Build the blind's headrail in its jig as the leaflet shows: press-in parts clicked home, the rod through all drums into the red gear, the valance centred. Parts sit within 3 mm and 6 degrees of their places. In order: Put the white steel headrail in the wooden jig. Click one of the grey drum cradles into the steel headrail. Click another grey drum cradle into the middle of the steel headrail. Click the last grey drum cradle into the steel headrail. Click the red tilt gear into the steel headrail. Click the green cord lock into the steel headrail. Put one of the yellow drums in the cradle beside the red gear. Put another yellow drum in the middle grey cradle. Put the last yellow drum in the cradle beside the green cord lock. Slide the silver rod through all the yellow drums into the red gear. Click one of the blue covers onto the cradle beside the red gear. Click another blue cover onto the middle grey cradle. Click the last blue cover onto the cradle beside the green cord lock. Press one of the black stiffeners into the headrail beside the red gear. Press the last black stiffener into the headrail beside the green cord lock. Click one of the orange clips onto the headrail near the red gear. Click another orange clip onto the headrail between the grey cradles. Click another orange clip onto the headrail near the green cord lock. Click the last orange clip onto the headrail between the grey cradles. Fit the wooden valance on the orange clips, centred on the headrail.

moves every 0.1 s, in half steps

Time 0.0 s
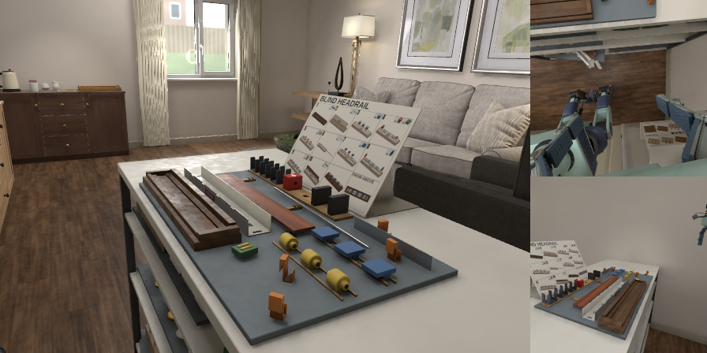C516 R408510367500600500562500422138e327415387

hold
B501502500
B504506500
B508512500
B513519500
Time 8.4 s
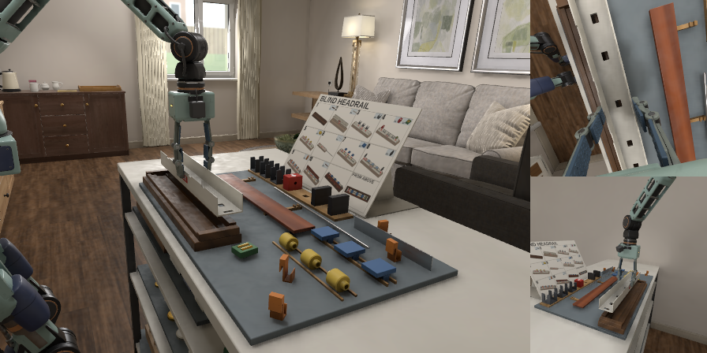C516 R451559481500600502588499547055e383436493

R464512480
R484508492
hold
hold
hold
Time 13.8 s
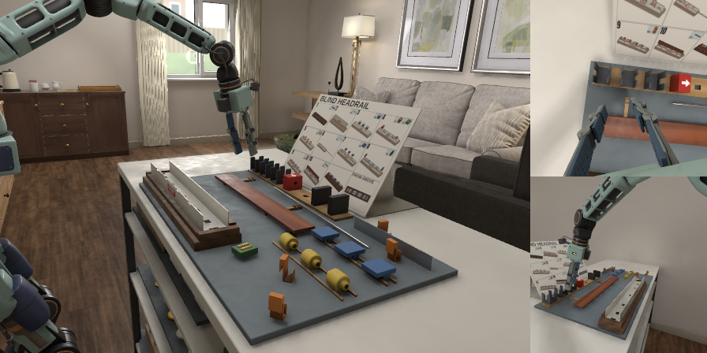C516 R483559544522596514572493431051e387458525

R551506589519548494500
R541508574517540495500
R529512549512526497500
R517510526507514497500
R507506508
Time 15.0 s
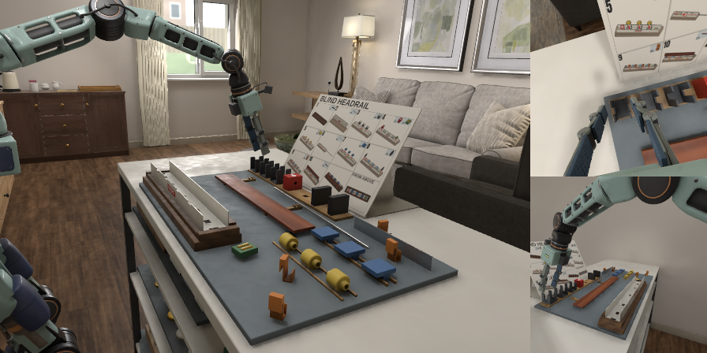C516 R493562562530594517547501412051e390470531

hold
hold
hold
R500518500
R497534499
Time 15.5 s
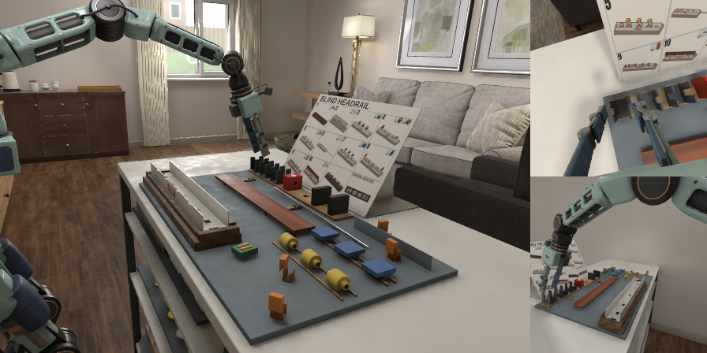C516 R493563561530594518547502412051e390471531

R497546499
R497548499
R499542498
R500532500
R500516500
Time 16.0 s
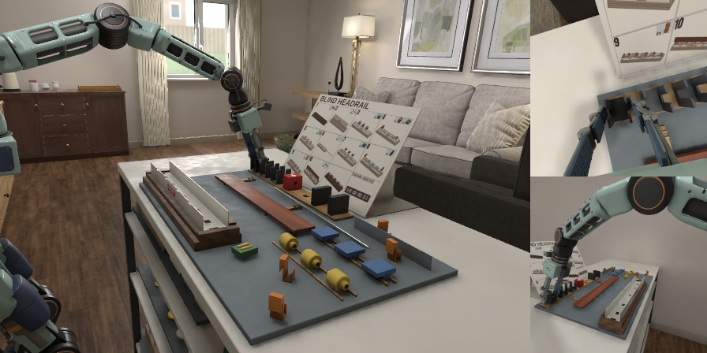C516 R492575561530594517547501412051e392476531

R498504501500500500460
R498498501500500500460
R501498502500500500460
R500500500500500500460
hold
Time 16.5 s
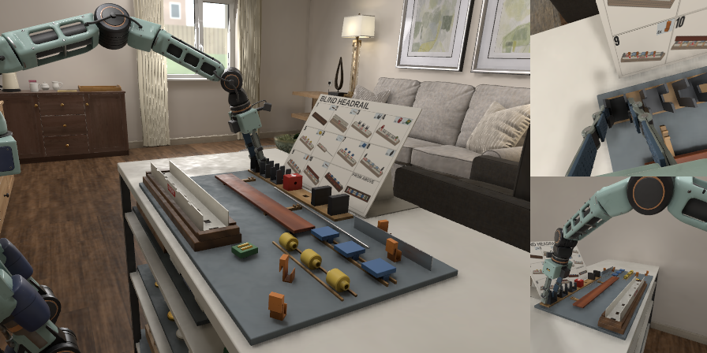C516 R492575561530594517547501412039e392476531

hold
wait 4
R500496500
R500476500
R497456497
R484444483e478458500
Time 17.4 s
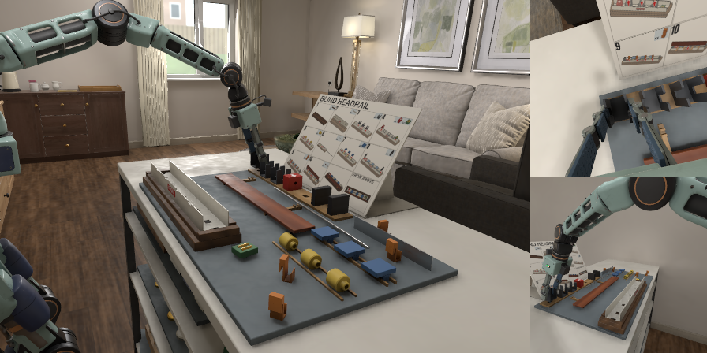C516 R492570561530594518547502412039e391473531

R469444465
R448456446
R429474427
R420486420
R420490420
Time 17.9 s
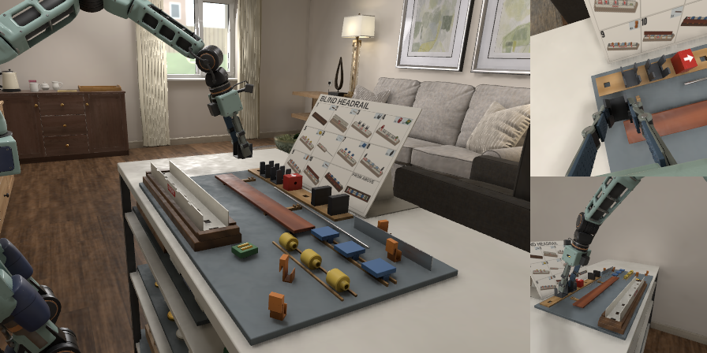C516 R477560545531593518547502412039e379451525

R419490418e459436463
R419490418
R420490420
R419490418
R418490417
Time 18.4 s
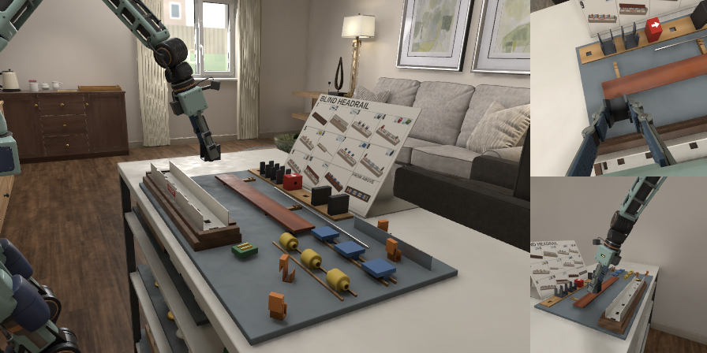C516 R455557523531593518547501412039e368433511

R418490417
R423492421500500504500
R429494427e463470457
R448510448e483484474
R472524473
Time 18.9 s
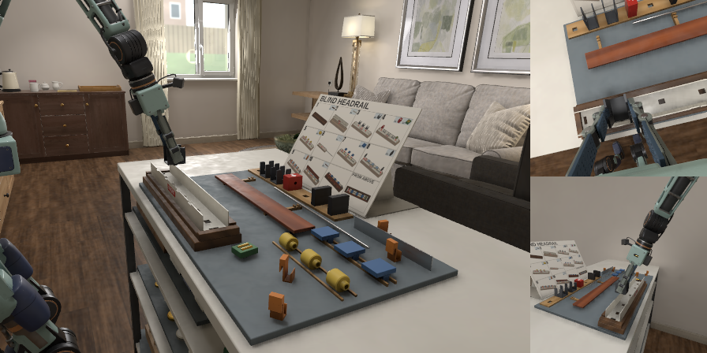C516 R435555503530594519547502412039e358423496

R490522487
hold
hold
hold
hold
hold
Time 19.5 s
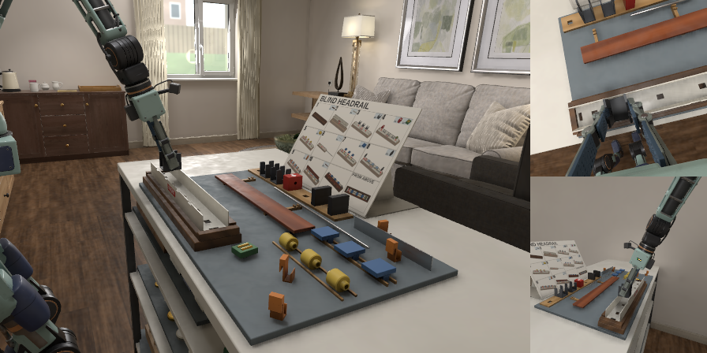C516 R434558502529594518547502412039e360423496

R501500502499500498500
R502506504
R499520503
R500534500
R500540500
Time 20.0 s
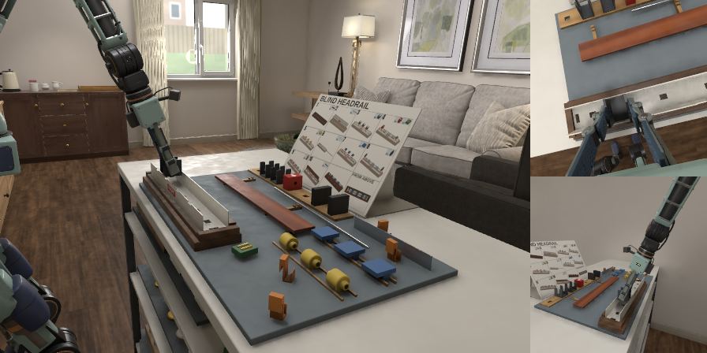C516 R434562502530594517547501412039e363425496

R499536498
R497526499
R500518500
R500516500
R498518501
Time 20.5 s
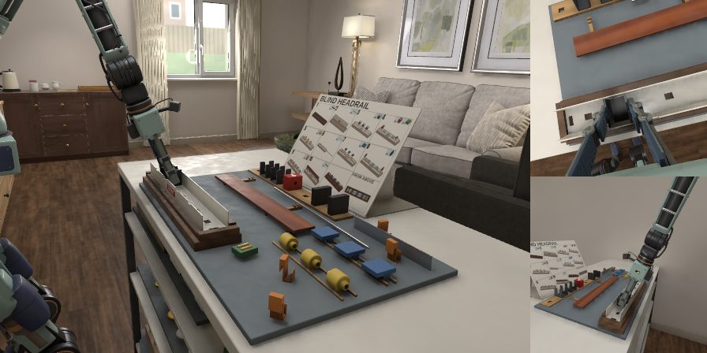C516 R434569502531594518547501412039e370428494

R500518500
R500524500
hold
hold
R500514500
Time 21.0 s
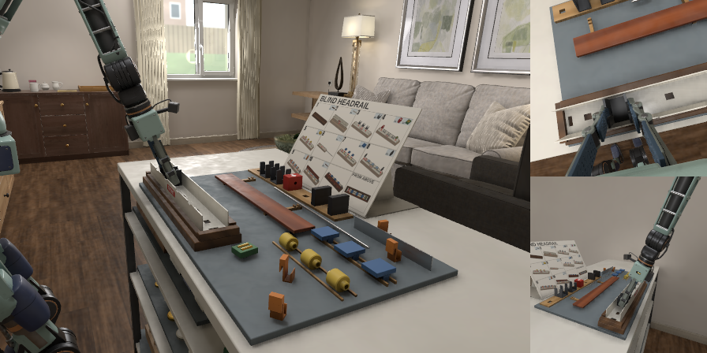C516 R434570502532593519547501412039e371428492

R500506500
R500496500
R500490500
R500490500
hold
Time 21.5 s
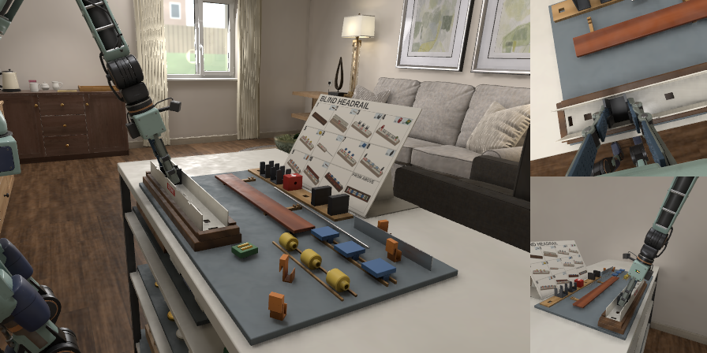C516 R434569502530594518547502412039e369428494

hold
hold
R500496500
hold
hold
hold
